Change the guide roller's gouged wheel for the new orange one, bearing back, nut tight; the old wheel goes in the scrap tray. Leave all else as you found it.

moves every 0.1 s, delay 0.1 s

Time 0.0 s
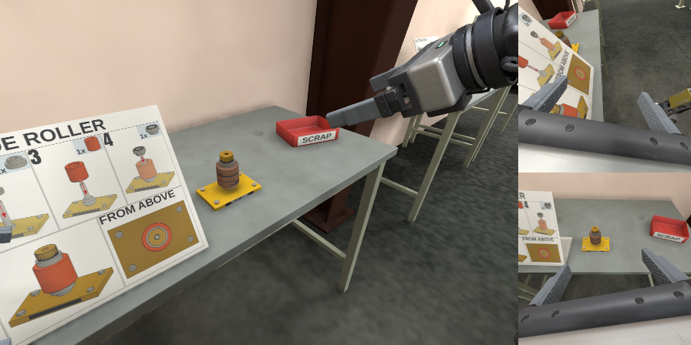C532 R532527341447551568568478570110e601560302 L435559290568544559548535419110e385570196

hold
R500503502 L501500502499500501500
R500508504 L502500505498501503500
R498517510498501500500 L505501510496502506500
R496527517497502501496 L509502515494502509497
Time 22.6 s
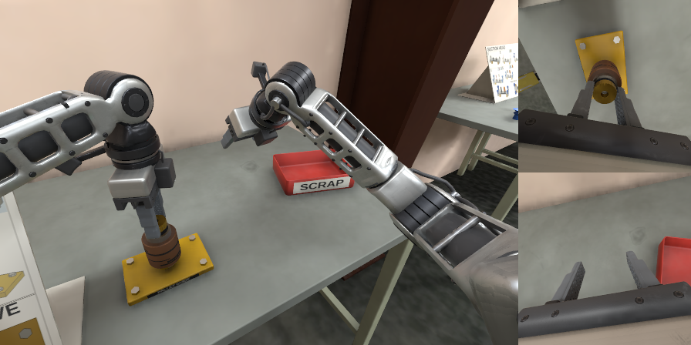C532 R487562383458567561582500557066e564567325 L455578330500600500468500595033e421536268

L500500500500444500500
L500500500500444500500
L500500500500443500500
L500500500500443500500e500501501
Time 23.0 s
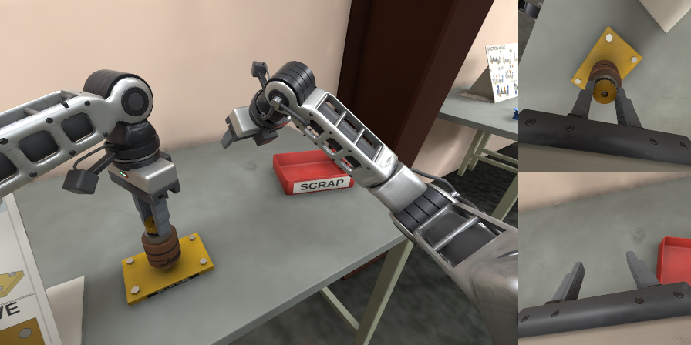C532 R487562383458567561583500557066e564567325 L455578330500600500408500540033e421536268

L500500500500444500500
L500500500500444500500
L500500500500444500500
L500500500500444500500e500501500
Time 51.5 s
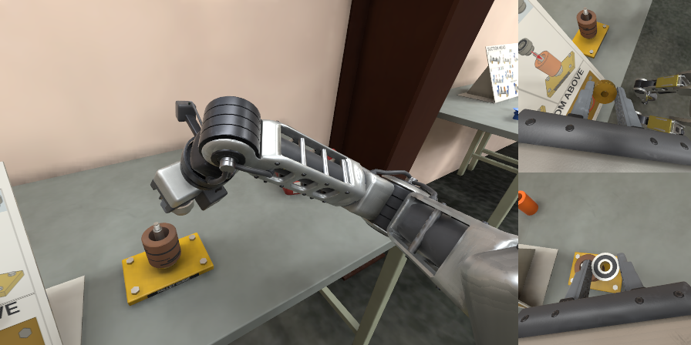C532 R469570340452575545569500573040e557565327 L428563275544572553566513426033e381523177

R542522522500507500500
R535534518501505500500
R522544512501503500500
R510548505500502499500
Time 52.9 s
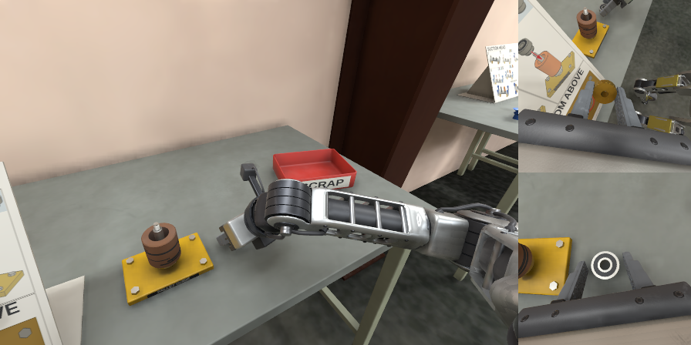C532 R485600348456575549575500567056e580571315 L428563275544572553566513426033e381523177

R502488498500500500510
R503477496
R502467494500500500508
R495463487501498501500
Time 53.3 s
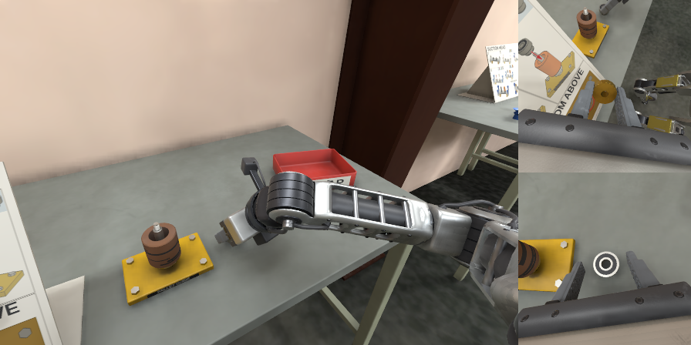C532 R486593347456575549575500567074e580568317 L428563275544572553566513426033e381523177

R485464480501496501505
R474473474502494502500
R465484471502493502504
R461490469502493503500
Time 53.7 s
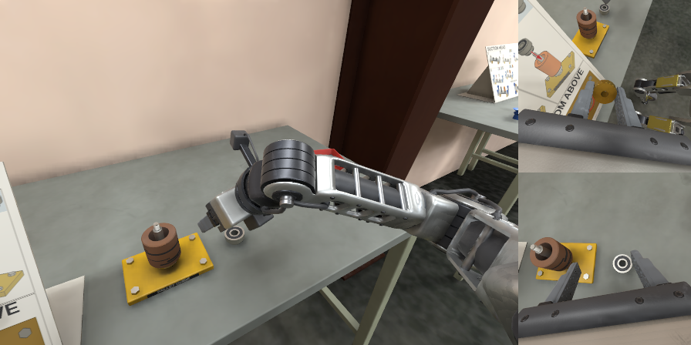C532 R478579338451573548570500572083e567570322 L428563275544572553566513426033e381523177

R461494471502493503500e458507507
R462505483502494502500
R464517496502496501494
R472522506
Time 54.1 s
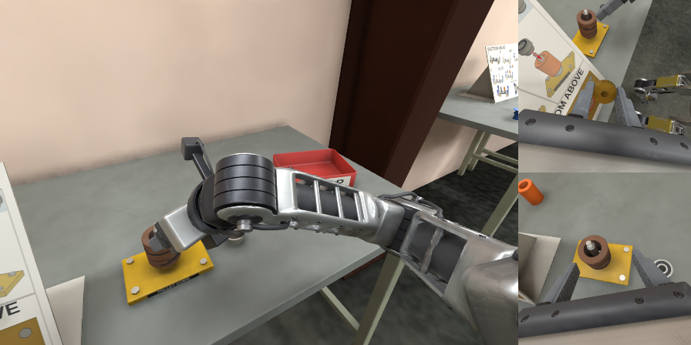C532 R461579328445570545563500578082e552574323 L428563275544572553566514426033e381523178

R480522510500499501495
R488517510
R493511507
R496505503
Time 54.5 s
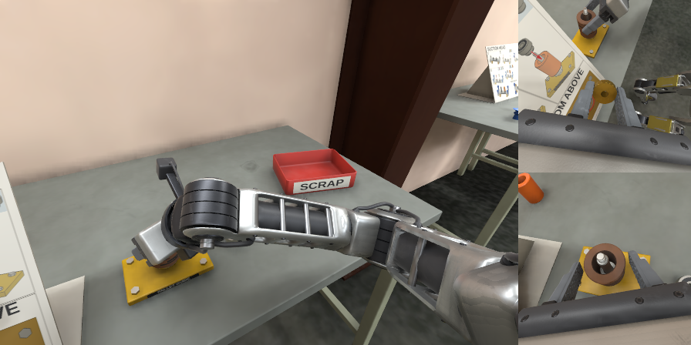C532 R453587332444569545562500578072e550576322 L428563275544572553566513426033e381523177

R499502501
hold
R501500500500500500460
R500500500500500500460
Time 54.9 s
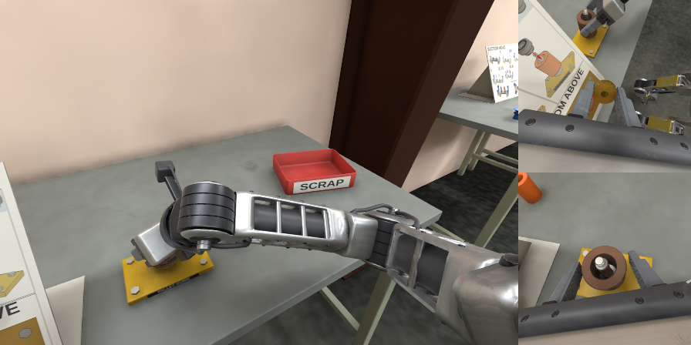C532 R453588332443569545562500578072e549577322 L428563275544572553566513426033e381523177

R500500500500500500460
R500500500500500500490
R500500500500500500490
R500500500500500500490
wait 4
R500494500
R500486500
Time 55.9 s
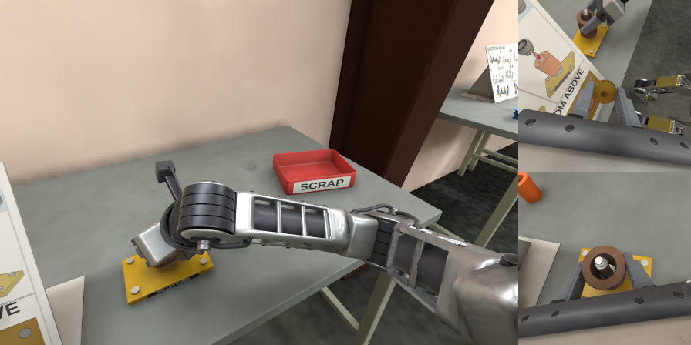C532 R453588332444569545562500578057e549576322 L428563275544572553566513426033e381523177

R500473500
R500462500
R500454501
R503452504500501500500
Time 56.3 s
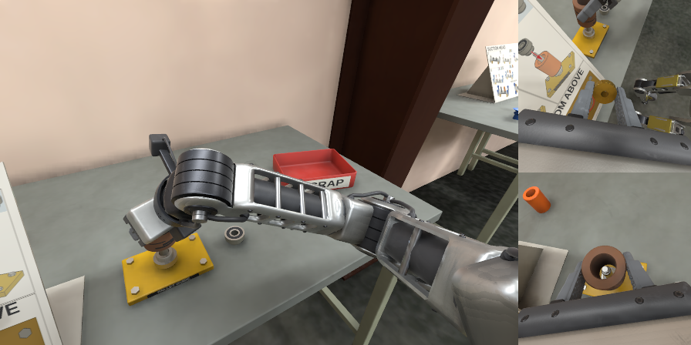C532 R453573332443569545562500579057e544570326 L428563275544572553566513426033e381523177

R517465516500505500500
R530483529500510500500
R538495537500512500500
R540500539500512500500
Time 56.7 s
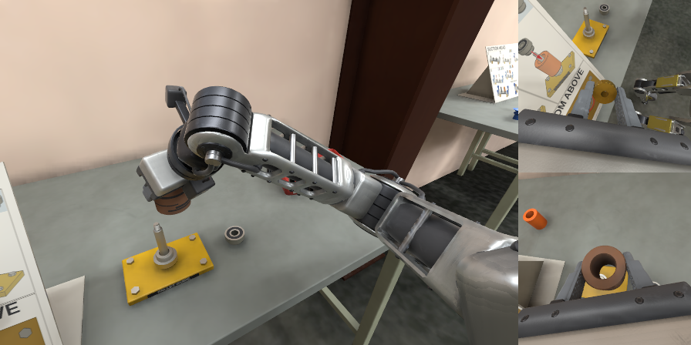C532 R464563343449570551571500571057e550564328 L428563275544572553566513426033e381523177

R540502539500512500500
R540503539500513500500
R541503538500513500500
R541502538501512500500
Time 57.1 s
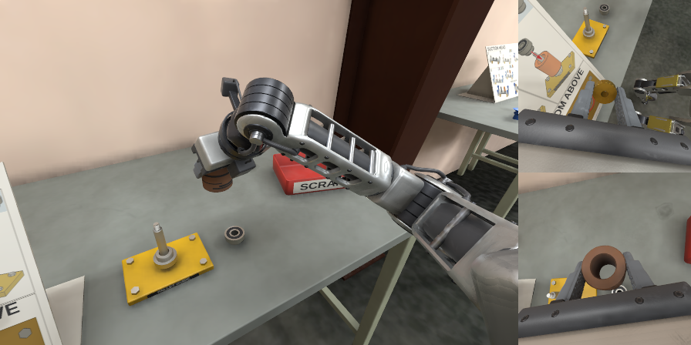C532 R479564358458570558581501558057e562563327 L428563275544572553566513426033e381523177

R540502539501512500500
R540503538500513500500
R541502538500513500500
R541502538500512500500
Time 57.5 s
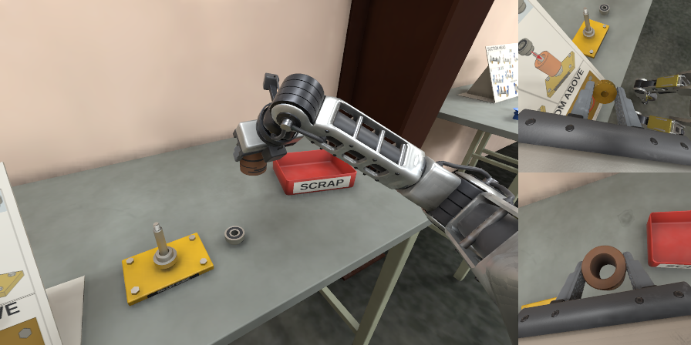C532 R499565377471569566592500540057e576560323 L428563275544572553566513426033e381523177

R541503537500512499500
R540504537500512499500
R540507537501512500500
R539510536501511500500
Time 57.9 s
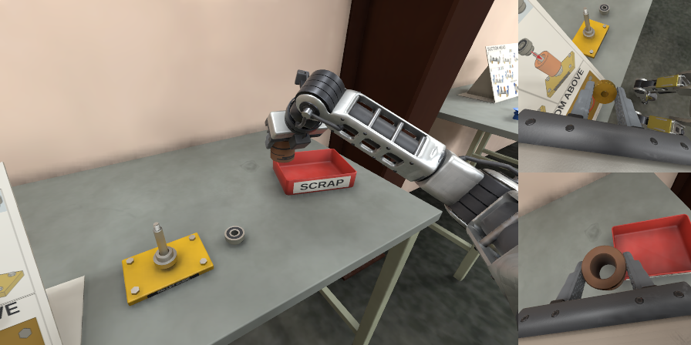C532 R516568393483570570597500523057e582558320 L428563275544572553566513426033e381523177

R539515535500510500500
R537519534500509500500
R534521531500508500500
R529520527501507500500
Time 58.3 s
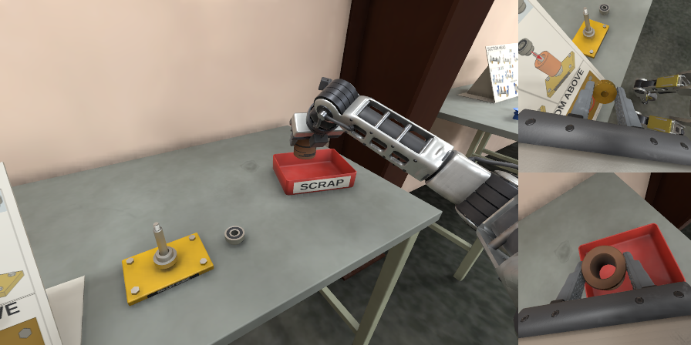C532 R532575408493570571600500510057e584558319 L428563275544572553566513426033e381523177

R520516519501505500500
R512510511500503500500
R505504505
hold
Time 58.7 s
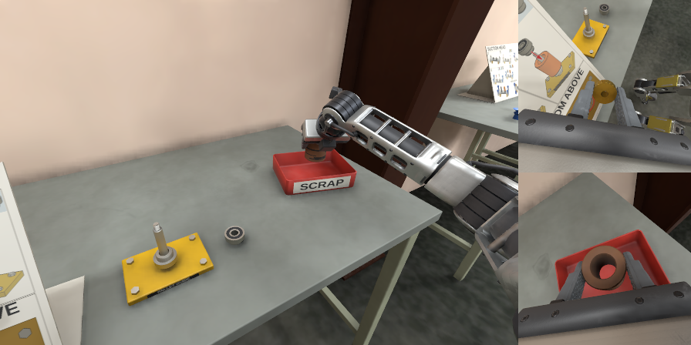C532 R538580414497570572600500504057e583559319 L428563275544572553566513426033e381523177

hold
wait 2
R500505499
R500511499
R500520500
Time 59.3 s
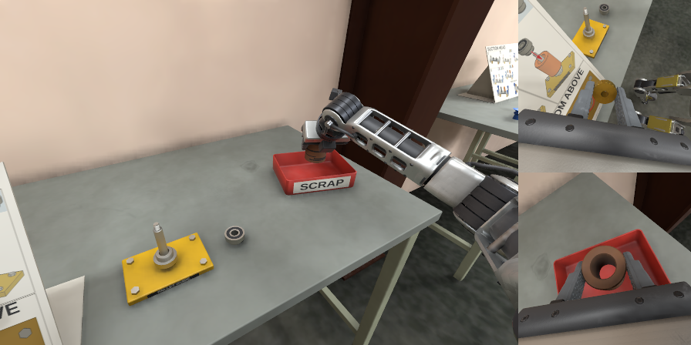C532 R538582414496570572600500505057e583560319 L428563275544572553566513426033e381523177

R500526500
R500525500
R500520500
R500514500
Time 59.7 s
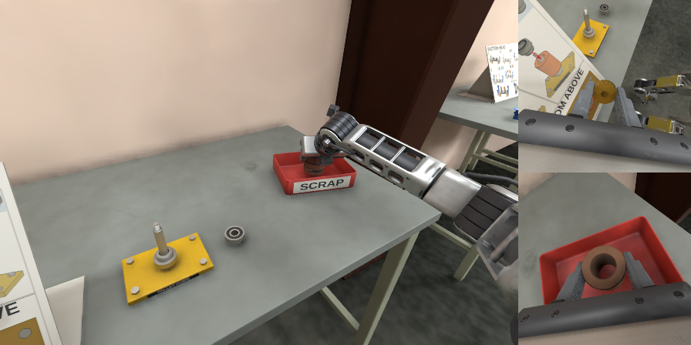C532 R538593414496570572600500505057e583563317 L428563275544572553566513426033e381523177

R500509500500500499515
R500504499
R500502499500500500500
hold
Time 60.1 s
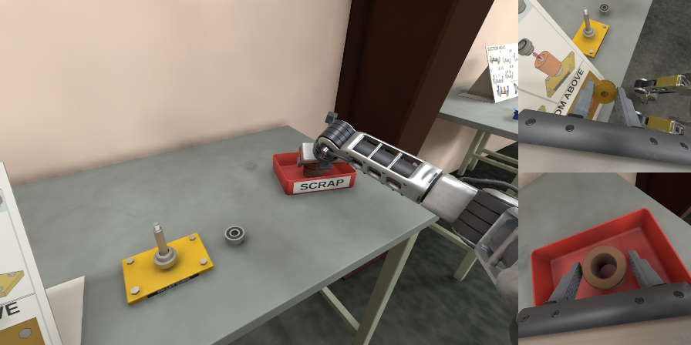C532 R538595414497570572600500505072e583564317 L428563275544572553566513426033e381523177

hold
hold
R500494499
R500486497500500500503
R500474493
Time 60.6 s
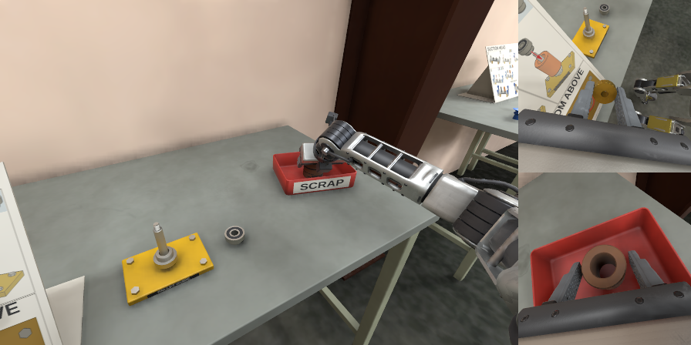C532 R538594414497570572600500504072e584563317 L428563275544572553566513426033e381523177

R498465490500499500503
R488462486499495500500
R475466483499490500503
R465477482498486500500
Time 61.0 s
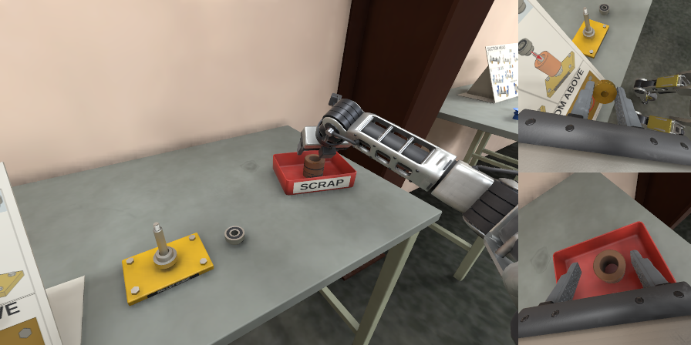C532 R535579408493570571600500510081e585558318 L428563275544572553566513426033e381523177

R460488482498483499500
R458494482498482499500
R458494482498482500505
R461494482498484500500
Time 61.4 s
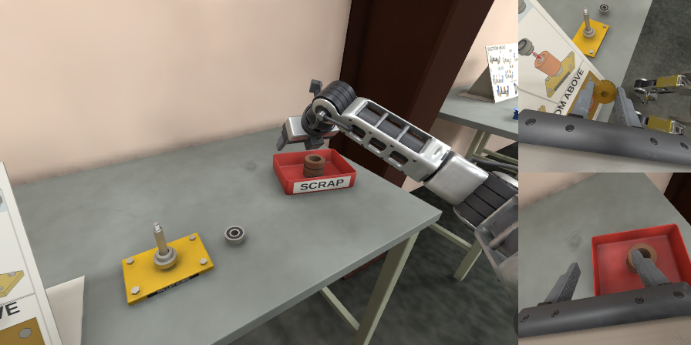C532 R518574401477572566594499534086e581559320 L428563275544572553566513426033e381523177

R466494484498486499500
R475496489499489500500
R485498494499493500500
R493499497
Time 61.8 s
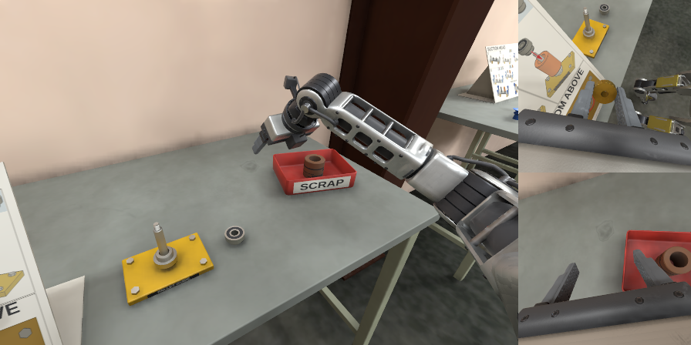C532 R505572395466573559586500551086e577559323 L428563275544572553566513426033e381523177

hold
hold
R500500500
B500500501
B504500509
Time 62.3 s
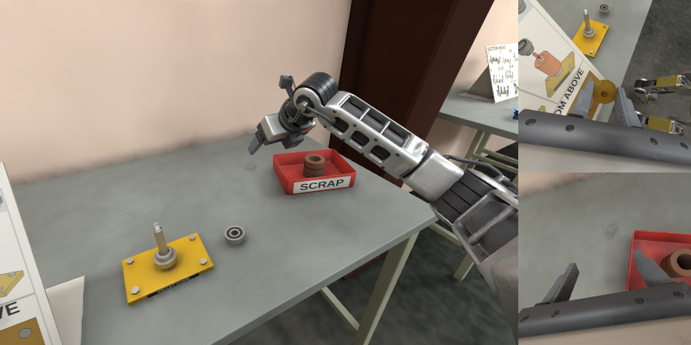C532 R504571394465574558585500552086e576559323 L428563275544572553566513426033e381523177

B510500524
L499500500 B517501541
R498501501 B522501554
R498500500 B526501563
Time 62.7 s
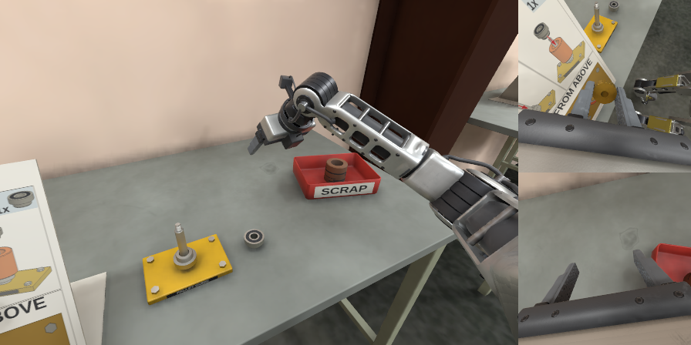C532 R504571394465574558585500552086e576559323 L428563275544572553566514426033e381523177

R498500500 B528502568
B527502567
L499500499 B525502562
B521501552
